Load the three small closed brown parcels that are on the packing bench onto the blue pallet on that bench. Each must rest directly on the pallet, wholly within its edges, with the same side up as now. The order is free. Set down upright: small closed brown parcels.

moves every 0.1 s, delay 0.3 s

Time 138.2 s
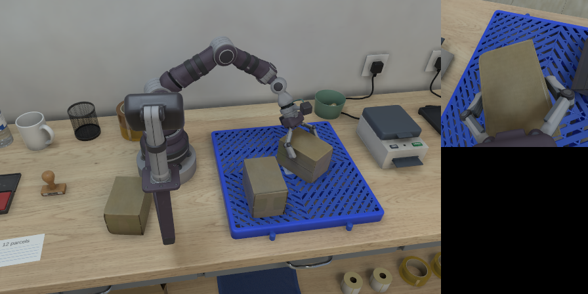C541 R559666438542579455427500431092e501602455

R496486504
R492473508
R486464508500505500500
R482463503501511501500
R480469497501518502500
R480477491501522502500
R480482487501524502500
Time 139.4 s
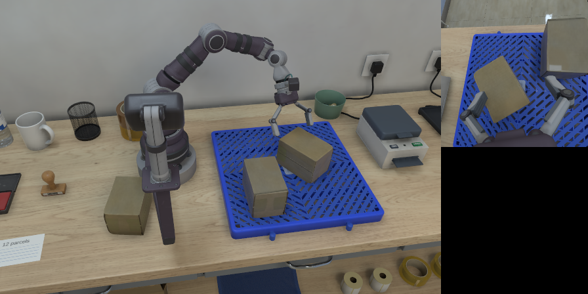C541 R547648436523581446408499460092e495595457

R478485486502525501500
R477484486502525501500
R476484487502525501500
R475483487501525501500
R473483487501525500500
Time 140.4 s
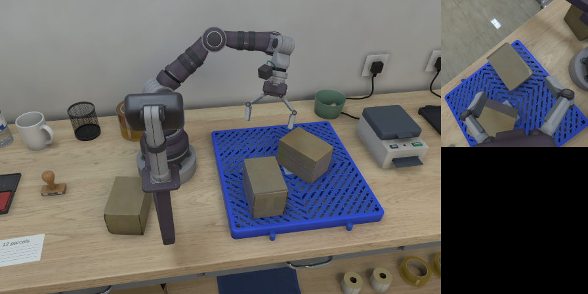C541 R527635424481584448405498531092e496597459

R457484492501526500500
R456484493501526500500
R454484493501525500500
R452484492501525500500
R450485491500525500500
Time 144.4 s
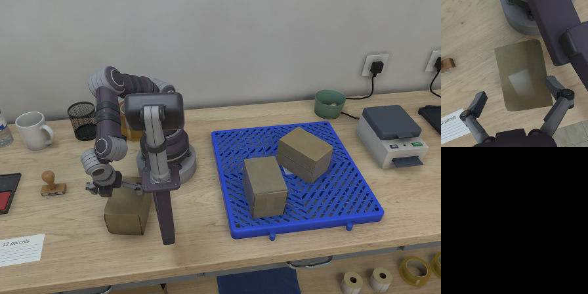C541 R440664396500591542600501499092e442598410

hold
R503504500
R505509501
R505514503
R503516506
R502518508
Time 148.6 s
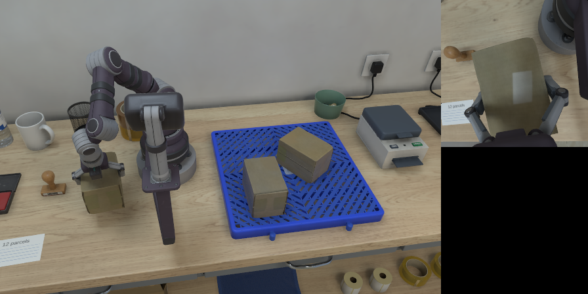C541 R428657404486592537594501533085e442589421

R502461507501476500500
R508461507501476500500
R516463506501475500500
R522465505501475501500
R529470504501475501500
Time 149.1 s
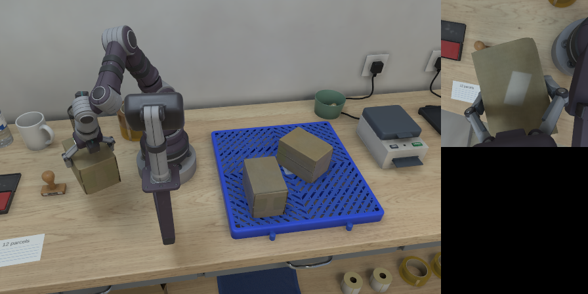C541 R425643407475592531580502559085e449583428

R534475502501476501500
R538482502501476501500
R541487502501477500500e525499520
R544492502502476500500e528501524
R547496503502476500500e527503525
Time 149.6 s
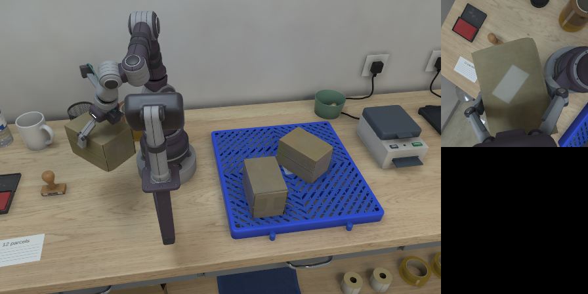C541 R436628409463591520551502586085e463579439

R549499504502475501500e522505526
R550501506501476500500e514505524
R549501508501476500500
R549502510501476499500
R548502511501475499500
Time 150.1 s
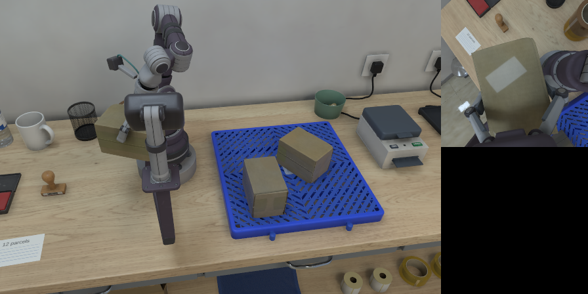C541 R453625410458590508522501598085e471580447

R548503513501475499500
R546504515500475499500
R545506517500475499500
R543507519500475499500
R541508521501475499500
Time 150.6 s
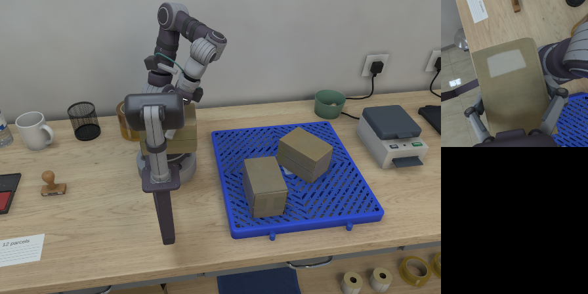C541 R475626415457590493483500598085e473581455

R538509523501476499500
R536510525501475499500
R533511527501475498500
R532512529501475498500
R530513531501475498500
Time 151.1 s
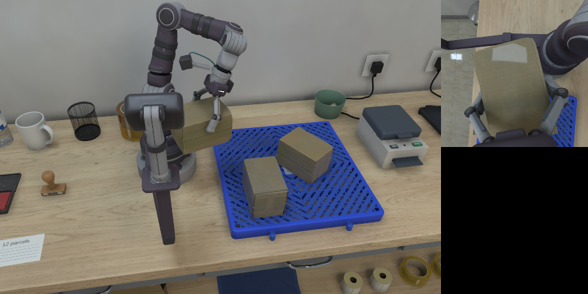C541 R490629422461590479452500588085e472581455

R528514532501475499500
R527516532501475499500
R526518532501476499500
R525521531501476499500
R525523531501475499500
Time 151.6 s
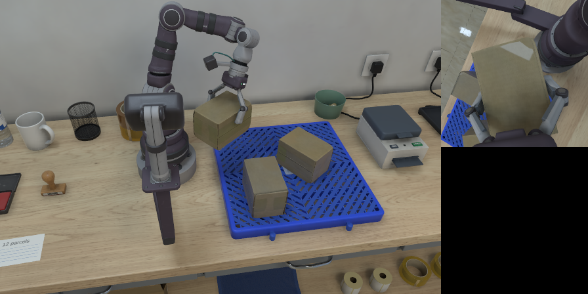C541 R504635436472590466422500562085e473582457

R524525530501475499500
R523527529501475499500
R522529527501476499500
R521530525502476499500
R520530523502478499500
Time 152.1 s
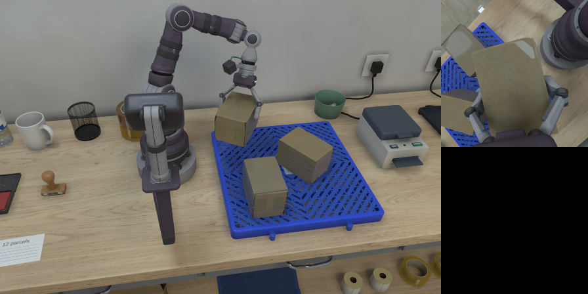C541 R514644448486590458405499531085e478585462

R518529521502479499500
R516526518502482499500
R513524515502484499500
R510524511502489499500
R506524507501493499500
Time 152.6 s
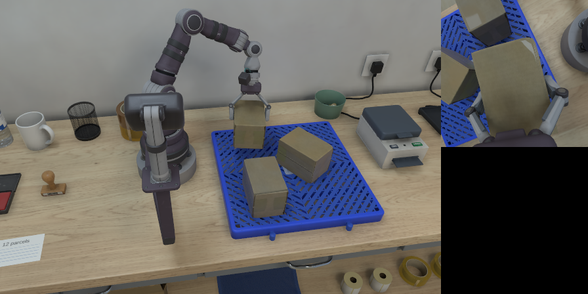C541 R521655457498590456400499501085e482589467

R503521503
R501517501
R500510501
hold
hold
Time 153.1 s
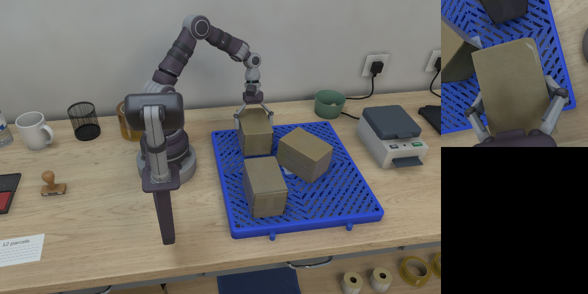C541 R525666461506591458401500486085e485594470

R500500500
hold
hold
R500500500500500500510
hold
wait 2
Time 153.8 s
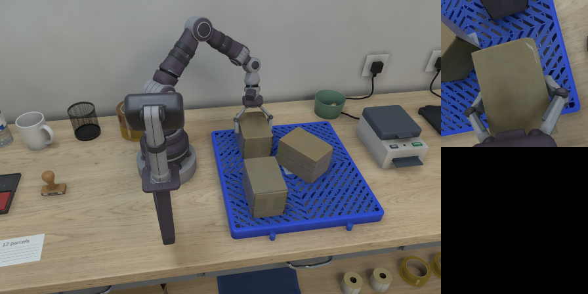C541 R525668461506591458401500486085e486595471

R500494502
R499482506
R498467510499499500500
R495453512498498500500
R491443511497495500500
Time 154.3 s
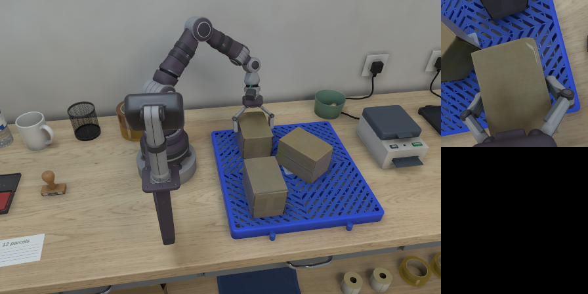C541 R525667461506591458401500486092e485594471

R486438507494493499500
R484443503493491499500
R485456500493492499500
R488469498495493499500
R490479497495495499500
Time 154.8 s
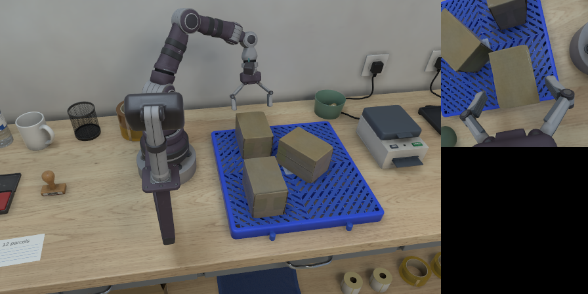C541 R522649465509589456402500481092e477589470

R491484497496495499500
R492487497496496499500
R494491498497497500500
R496495498
R498498499
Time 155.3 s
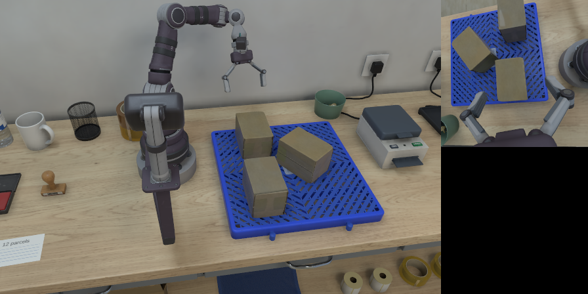C541 R517635465516585450404501471092e470587469

hold
hold
hold
hold
hold
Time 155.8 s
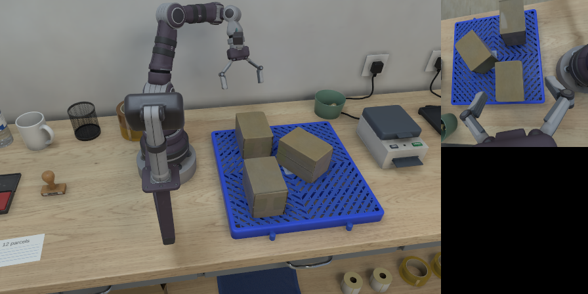C541 R516632464517584449405500468092e470586469

hold
hold
hold
hold
hold
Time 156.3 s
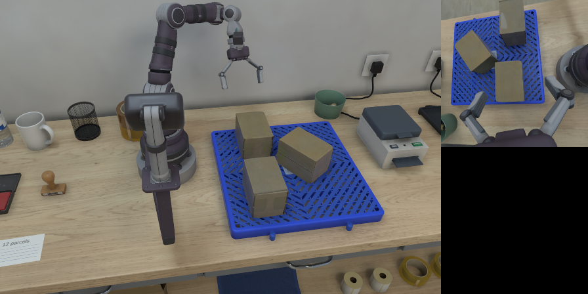C541 R516632464517584448405500469092e470586469

hold
hold
hold
hold
hold
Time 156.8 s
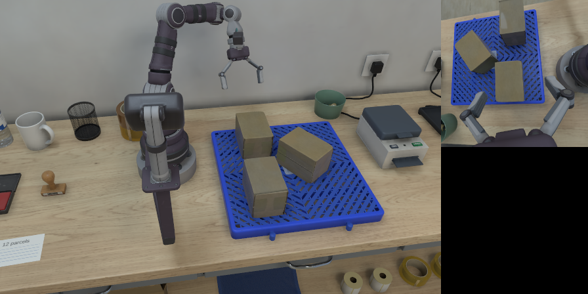C541 R516632464517584448405500469092e470586469

done
